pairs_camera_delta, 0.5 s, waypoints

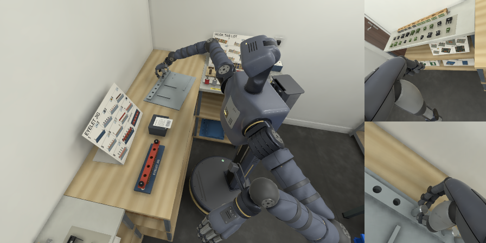R -180 -373 1524, -3 65 76, -95 -25 18, 13, tips 15 32 124, 24 60 126, 7 61 125, -10 43 56, -22 42 51. L 108 334 605, -2 65 76, 91 -31 29, 96, tips 15 12 123, 21 -106 124, 4 -106 125, -13 -107 122, -28 -104 102. Base. Camera 990, 2 -65 -76

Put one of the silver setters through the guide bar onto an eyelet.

R: position x=+1 y=-21 z=-74 rotation rx=+0.0 ry=-0.2 rz=-0.1 grip=-13 thumb thumb_x=+3 thumb_y=+22 thumb_z=-8 index index_x=-3 index_y=-13 index_z=-5 middle middle_x=-1 middle_y=-11 middle_z=-5 ring ring_x=+0 ring_y=+0 ring_z=+0 little little_x=+0 little_y=+0 little_z=+0 | L: position x=+0 y=+0 z=+0 | base forward=+0 left=+0 turn_left=+0.0
